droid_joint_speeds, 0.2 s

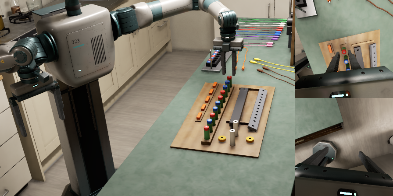R joints 125 70 -107 121 109 -98 51, 456 -392 268, 0 0 -100, 0 -100 0, 128. L joints 100 89 -102 116 -91 88 -36, 425 545 101, 0 0 -100, 89 45 0, 35. Torso joints 702. Base. Camera 1668 -799 960, -73 50 -47, 61 78 -11

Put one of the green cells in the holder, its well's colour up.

[0.00, 0.00, 0.00, 0.00, 0.00, 0.00, 0.00, 0.00, -0.16, -0.02, -0.08, -0.02, -0.10, -0.21, 0.00, 0.73, 0.000, 0.000, 0.000, 0.00]
